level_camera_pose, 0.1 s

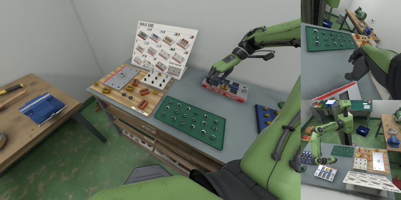R 346 350 418, 1 100 0, -97 1 -23, 40, tips 15 19 125, 24 74 125, 6 74 125, -10 40 66. Base. Camera 452, 0 77 64, 100 0 0
R586587355501600500403501477040t500500500i500500500m500500500r500500500 B500500500

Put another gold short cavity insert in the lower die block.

R584587354500600500405500469039t499500500i500499500
